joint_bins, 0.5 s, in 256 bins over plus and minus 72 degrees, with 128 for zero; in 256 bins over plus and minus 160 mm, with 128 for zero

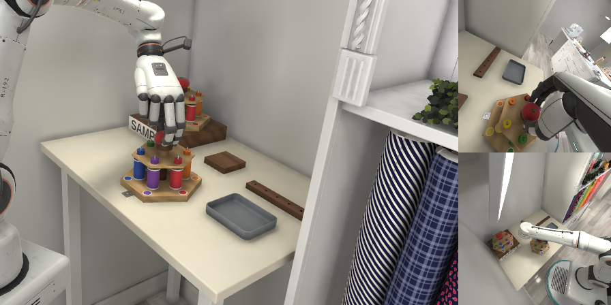R joints 1 16 93 -67 119 94, 528 -120 146, 1 0 -100, -66 -75 -1, 47, tips 22 29 177, 34 98 178, 9 97 178, -14 61 80, -31 59 72. Torso joints 422. Camera -412 -619 587, 86 30 -41, 37 -92 12

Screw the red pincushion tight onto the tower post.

147 148 99 140 178 172 61 128 128 128 128 128 128 128 128 128 128 128 128 128 128 128 128
